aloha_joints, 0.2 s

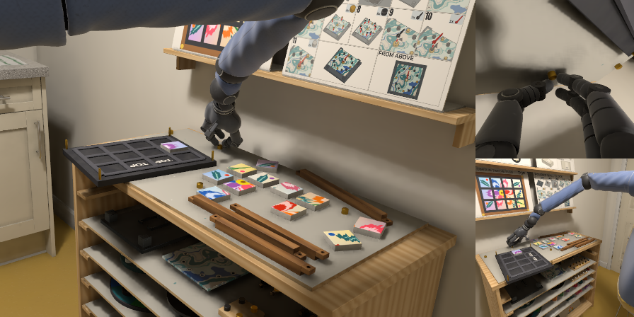R joints 100 33 -124 95 -22 -14 56, 977 -78 36, 57 38 -73, -14 92 37, 3, tips 0 -13 175, 15 13 177, -15 12 177. Torso joints 641. Base. Camera -246 -902 493, 80 50 -33, 55 -83 7
[1.737, 0.583, -2.158, 1.651, -0.387, -0.238, 0.980, 0.02, 0.000, -0.013, 0.175, 0.015, 0.013, 0.177, -0.015, 0.012, 0.177, 0.641, 0.000, 0.000, 0.000]

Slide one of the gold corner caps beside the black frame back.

[1.742, 0.631, -2.158, 1.716, -0.391, -0.262, 0.967, 0.00, 0.000, -0.012, 0.175, 0.015, 0.011, 0.177, -0.015, 0.012, 0.176, 0.641, 0.000, 0.000, 0.000]
